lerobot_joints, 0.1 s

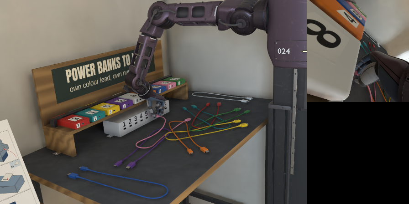R joints -19 100 -53 83 -66 61 -12, 73 -557 874, -4 1 -100, -98 22 4, 9, tips 12 29 104, 20 51 105, 5 49 104, -8 36 47, -18 35 43. Torso joints 747. Base. Camera 1119 243 1322, -76 -59 -29, -59 80 -9
{"j1.pos": -19.4, "j2.pos": 99.7, "j3.pos": -52.9, "j4.pos": 82.7, "j5.pos": -66.2, "j6.pos": 61.3, "j7.pos": -11.9, "grip.pos": 11, "thumb_x.pos": 11.8, "thumb_y.pos": 28.7, "thumb_z.pos": 103.5, "index_x.pos": 19.6, "index_y.pos": 50.8, "index_z.pos": 105.2, "middle_x.pos": 4.6, "middle_y.pos": 49.3, "middle_z.pos": 104.4, "ring_x.pos": -8.2, "ring_y.pos": 35.7, "ring_z.pos": 47.0, "little_x.pos": -18.1, "little_y.pos": 34.8, "little_z.pos": 42.7, "t1.pos": 747.2, "forward.pos": 0.0, "left.pos": 0.0, "turn_left.pos": 0.0}

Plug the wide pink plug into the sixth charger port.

{"j1.pos": -19.5, "j2.pos": 98.9, "j3.pos": -51.8, "j4.pos": 81.6, "j5.pos": -67.3, "j6.pos": 63.2, "j7.pos": -11.5, "grip.pos": 0, "thumb_x.pos": 18.3, "thumb_y.pos": 60.7, "thumb_z.pos": 86.0, "index_x.pos": 16.7, "index_y.pos": 30.7, "index_z.pos": 95.7, "middle_x.pos": 4.6, "middle_y.pos": 34.3, "middle_z.pos": 96.5, "ring_x.pos": -8.3, "ring_y.pos": 35.8, "ring_z.pos": 46.7, "little_x.pos": -17.8, "little_y.pos": 34.8, "little_z.pos": 42.7, "t1.pos": 747.2, "forward.pos": 0.0, "left.pos": 0.0, "turn_left.pos": 0.0}
